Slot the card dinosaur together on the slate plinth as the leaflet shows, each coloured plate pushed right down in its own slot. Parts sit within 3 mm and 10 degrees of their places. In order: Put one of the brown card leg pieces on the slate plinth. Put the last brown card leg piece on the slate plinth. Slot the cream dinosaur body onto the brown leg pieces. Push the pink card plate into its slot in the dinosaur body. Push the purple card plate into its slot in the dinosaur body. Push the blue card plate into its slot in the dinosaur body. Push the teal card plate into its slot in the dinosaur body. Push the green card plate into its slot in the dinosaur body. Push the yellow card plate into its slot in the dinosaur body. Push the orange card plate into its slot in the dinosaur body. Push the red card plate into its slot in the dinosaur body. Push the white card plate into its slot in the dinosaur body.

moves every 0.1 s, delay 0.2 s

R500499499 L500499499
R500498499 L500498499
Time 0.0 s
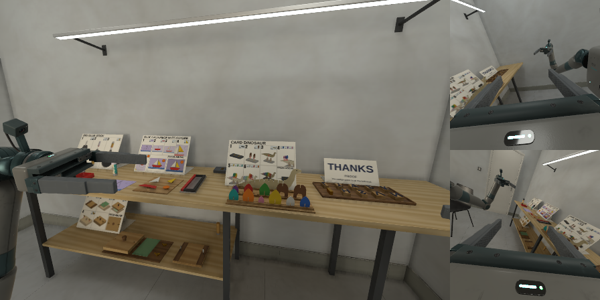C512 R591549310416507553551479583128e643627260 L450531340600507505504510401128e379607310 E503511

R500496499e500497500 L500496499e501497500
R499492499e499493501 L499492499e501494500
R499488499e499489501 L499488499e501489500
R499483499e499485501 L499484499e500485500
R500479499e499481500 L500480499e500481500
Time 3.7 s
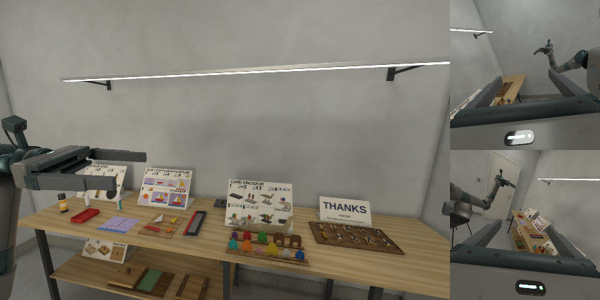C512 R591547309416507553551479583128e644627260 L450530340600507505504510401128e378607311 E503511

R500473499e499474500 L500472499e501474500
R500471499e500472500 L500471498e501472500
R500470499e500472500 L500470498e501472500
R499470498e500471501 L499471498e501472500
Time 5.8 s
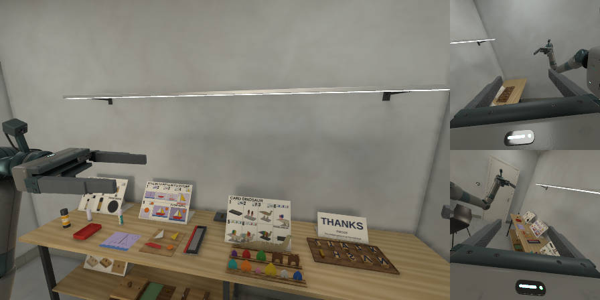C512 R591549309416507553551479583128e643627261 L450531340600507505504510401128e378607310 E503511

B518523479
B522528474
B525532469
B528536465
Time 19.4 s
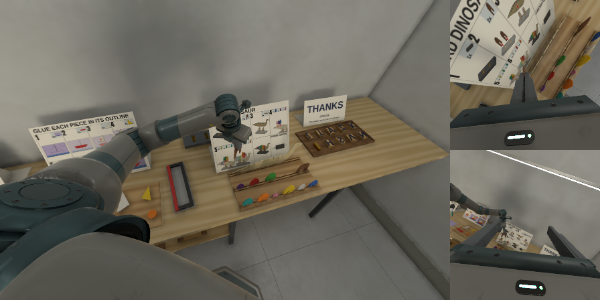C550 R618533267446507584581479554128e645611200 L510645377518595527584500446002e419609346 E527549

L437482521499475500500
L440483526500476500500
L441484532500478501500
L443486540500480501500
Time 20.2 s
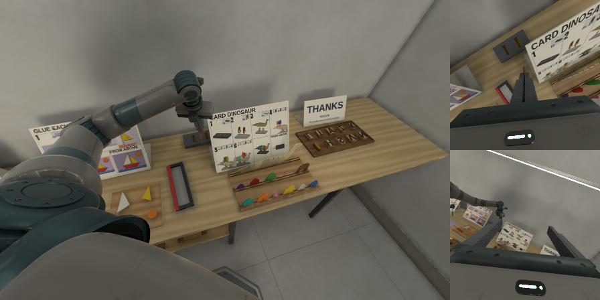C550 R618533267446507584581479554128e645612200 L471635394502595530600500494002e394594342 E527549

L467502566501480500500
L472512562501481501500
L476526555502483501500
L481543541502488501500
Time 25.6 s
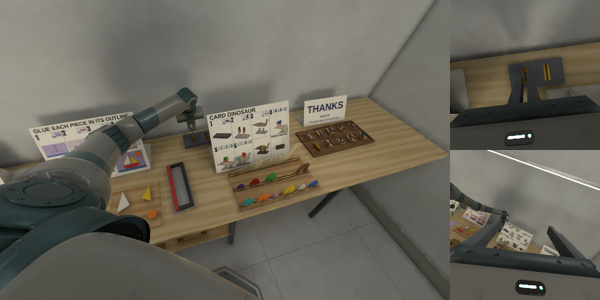C550 R618533267446507584581479554128e645612200 L452668431491595531595500530009e405603343 E527549

L516465448498511500500
L519480439498515501500
L521491433497516501500
L523497430498515501500
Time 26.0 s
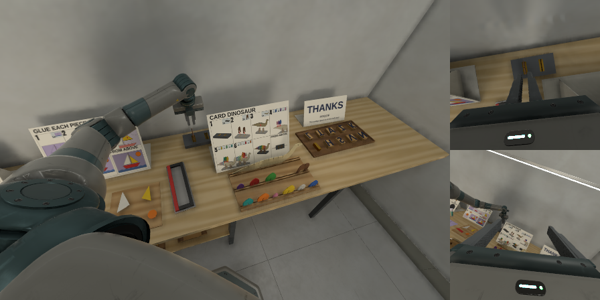C550 R618533267446507584581479554128e645612200 L456651421492595531597500526014e399598343 E527549

L524500429497514501500
L527501430498514500503
L531501432497515500500
L537502436497515501500
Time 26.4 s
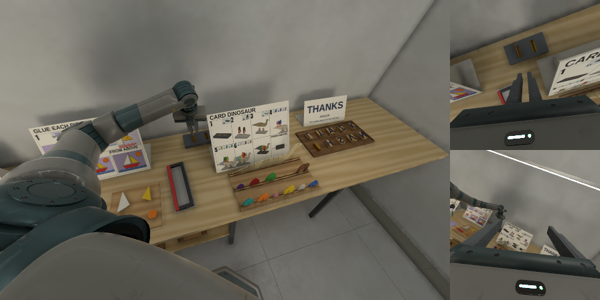C550 R618533267446507584581479554128e645612200 L463649400496595531600501509014e392598339 E527549

L545503441497515501497
L552504449498516501500
L557504458498518501500e539514516
L561504467498521501500e545508520
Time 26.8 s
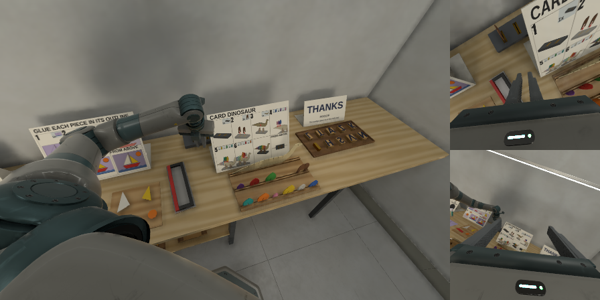C550 R618533267446507584581479554128e645612200 L475649380500596529600502493014e394602338 E527549

L563504476497523501500
L567505484497524501500
L569505492497523500500
L572505497498522500505
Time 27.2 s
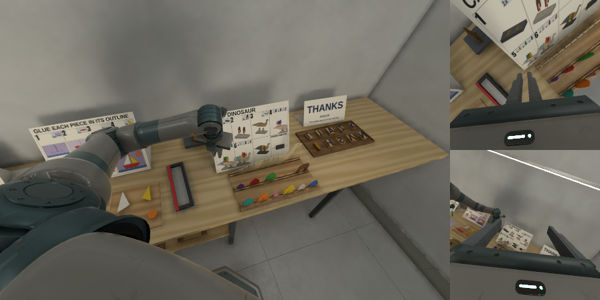C550 R618533267446507584581479554128e645612200 L493651368505596527596503471014e408606344 E527549

L572505501498521500500
L572505503498520500500
L572505504498519500497
L572505505499519500500
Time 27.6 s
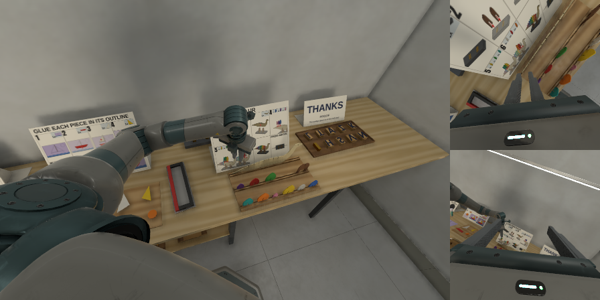C550 R618533267446507584581479554128e644612200 L516653367510597522586503448019e427608349 E527549

L572505505499519500500
L572504506499520500500
L572504506499520500500
L571504505499519500500
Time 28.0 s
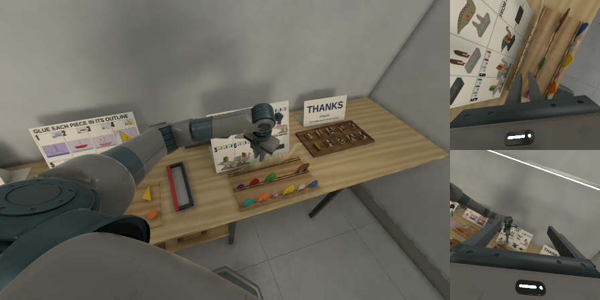C550 R618533267446507584581479554128e644612200 L540655369513598517573503431016e448607352 E527549

L571505505499519500504
L570505505499519500500
L567505505499521500497
L562505505499520499500
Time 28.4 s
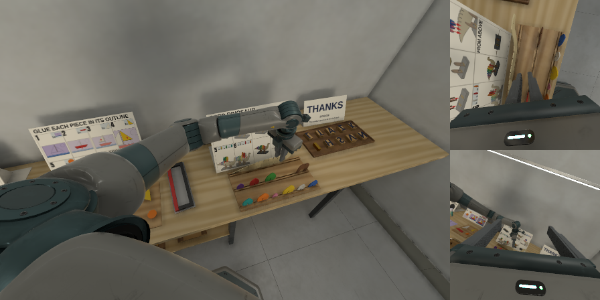C550 R617533267446507584581479554128e644612200 L563657371515598512556502417020e469603352 E527549

L556505504499519499500
L547509504500514499505
L538514503500509499500
L527517503
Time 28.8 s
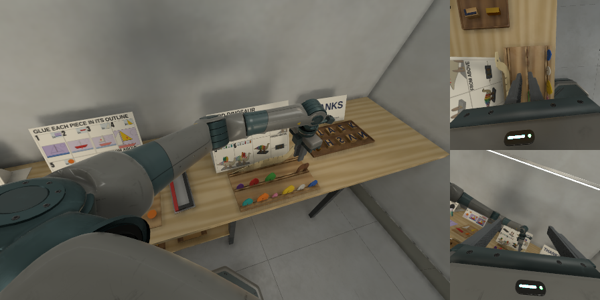C550 R617533267446507584581479554128e644612200 L584659373516599506536500407017e490596348 E527549

L515516502
L505513501
L500509500
L498505500
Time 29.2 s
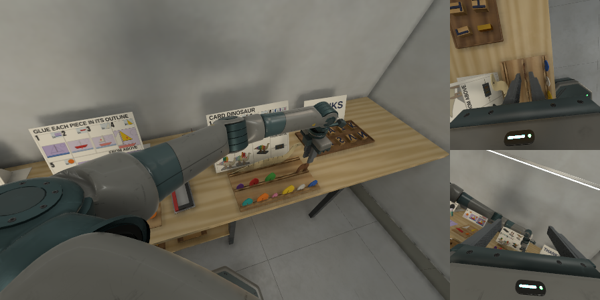C550 R617533267446507584581479554128e644611200 L595664374516599504529499404022e502593342 E527549

hold
hold
hold
hold
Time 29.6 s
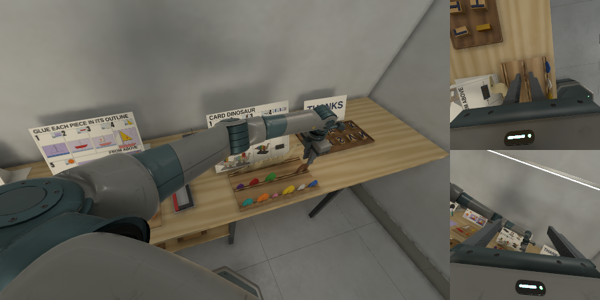C550 R617533267446507584581479554128e644611200 L595666374517598505529500404022e503594341 E527549

hold
hold
hold
L497499499
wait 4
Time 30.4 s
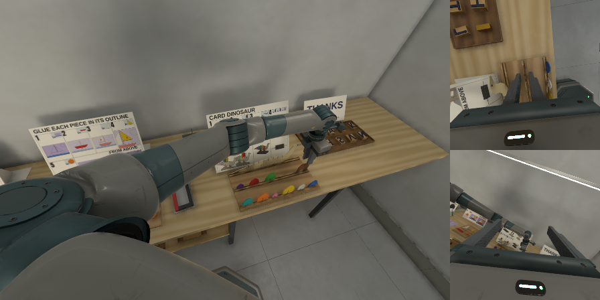C550 R617533267446507584581479554128e644612200 L595666374517598505529500404022e503595342 E527549

L499509500
L499520501
L499529500
L499530500
L499525500
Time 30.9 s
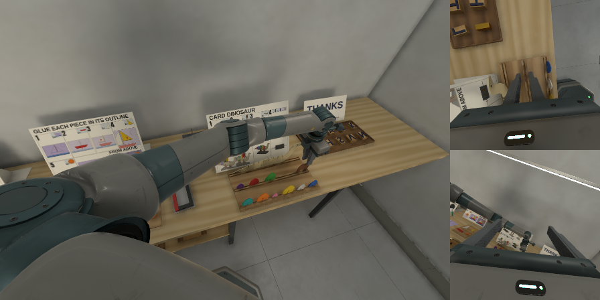C550 R617533267446507584581479554128e644612200 L595669374517598505529500404022e503595341 E527549

L499518499
L498510500
L498503499501500500500
hold
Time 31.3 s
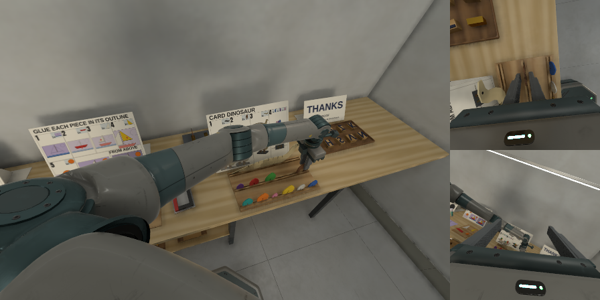C550 R617533267446507584581479554128e644611200 L595678374517598505529500404022e506598338 E527549

L498499499
hold
L498499499500500500478
hold
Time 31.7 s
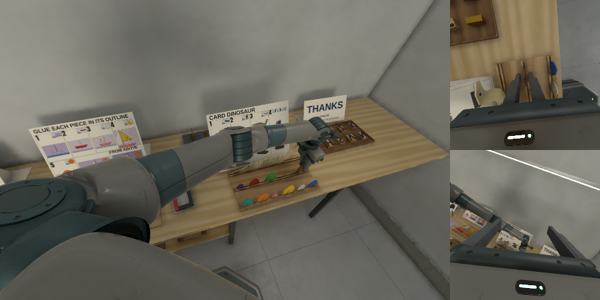C550 R617533267446507584581479554128e644611200 L595679374517598505529500404022e506598337 E527549

hold
hold
hold
hold
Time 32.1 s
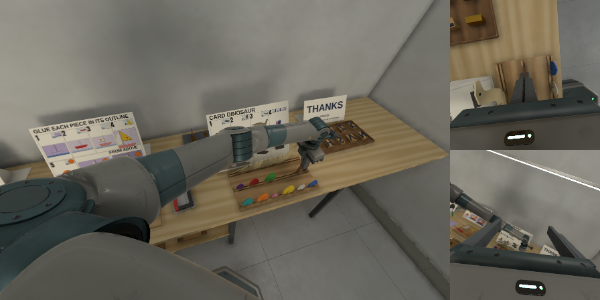C550 R617533267446507584581479554128e644611200 L595679374517598505529500404002e506599337 E527549

L499484500
L499468500
L499448500e495484513
L498436499
L498428499
L497424499
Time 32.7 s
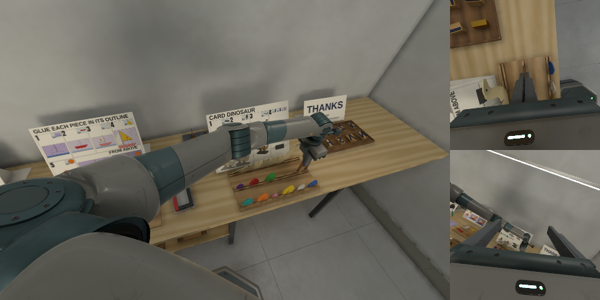C550 R617533267446507584581479554128e644611200 L595672374517598506529501404002e504596340 E527549

L498423499
L498423499
L498423499
L496424501
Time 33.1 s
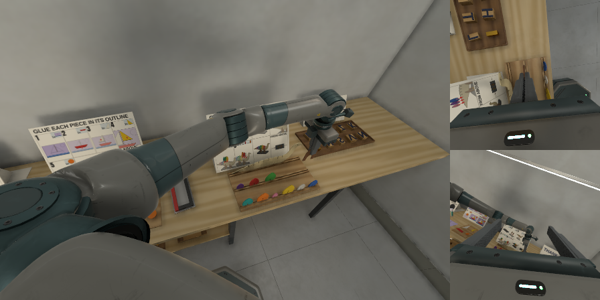C550 R617533267446507584581479554128e644611200 L595648374517598506529501404002e501587346 E527549

L491426507e503462508
L483432515499498500500
L474446525500491500500
L466462534500483500500
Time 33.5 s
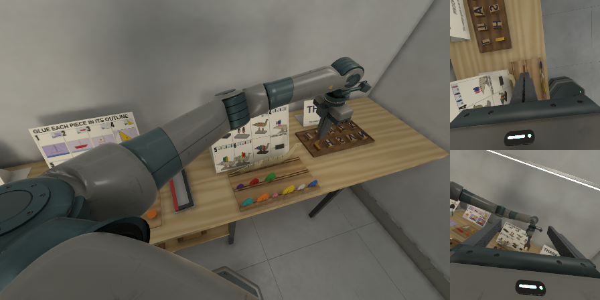C550 R617533267446507584581479554128e644611200 L594624375517598506529501404002e501575350 E527549

L458479542500478500500
L452489549500476500500
L448495553500476500500
L446498555500476500500
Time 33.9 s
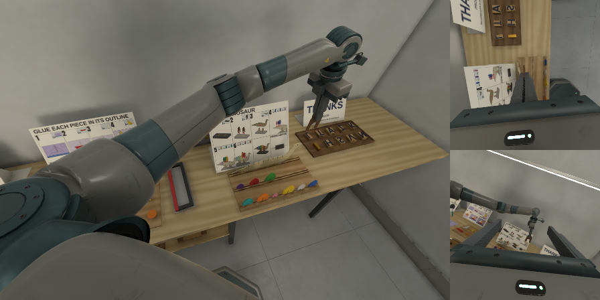C550 R617533267446507584581479554128e644612200 L585610385516598508542500409002e496568355 E527549

L446499555500477500500
L446499555500477500500e476496510
L446499555500477500500e479496508
L445499555501476500500
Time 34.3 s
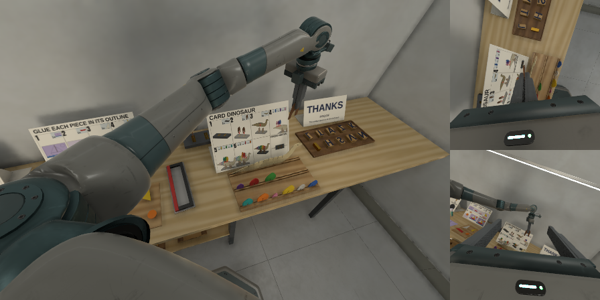C550 R617533267446507584581479554128e644612200 L569609402514598511564500423002e485567359 E527549

L444500555501476501500
L444501553501476501500
L444504549500475500500
L444508545501475500500
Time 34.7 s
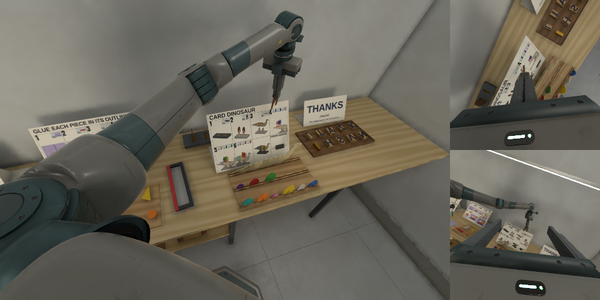C550 R617533267446507584581479554128e644611200 L552609419510599514582500443002e478565362 E527549

L444514540501474500500
L444518534501475500500
L442525528501478500500
L439531523500481500500
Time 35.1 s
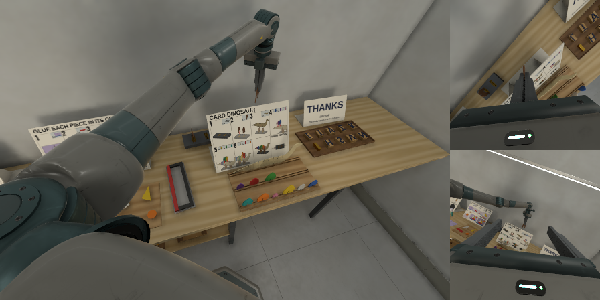C550 R617533267446507584581479554128e644611200 L535612435506599516595500468002e472563364 E527549

L438538516500484500500
L439542510500485500500
L441548502500486500500e457535497
L443550496500486500500e456538494
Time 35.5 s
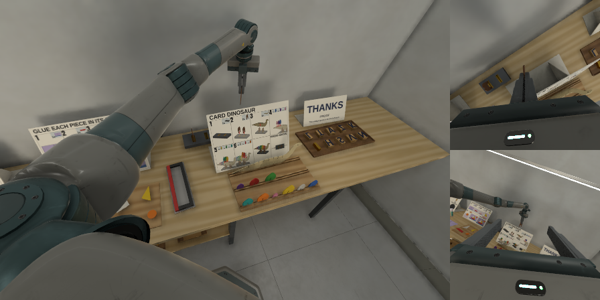C550 R617533267446507584581479554128e644611200 L516621443502599517600500490002e462567365 E527549

L445553491500487500500
L446554489500487500500
L448554487500487500500
L449554487500487500500
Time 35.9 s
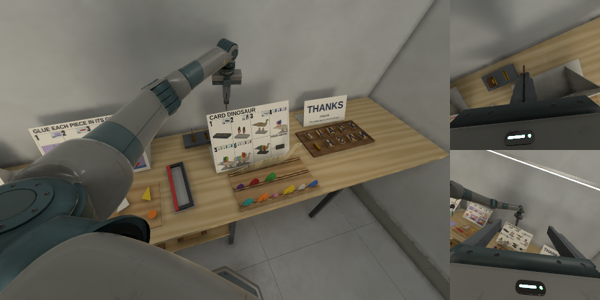C550 R617533267446507584581479554128e644611200 L498637443499598517600500506002e447579363 E527549

L450554487500486500500
L452554488500485500500
L460550489
L469545492500494500500
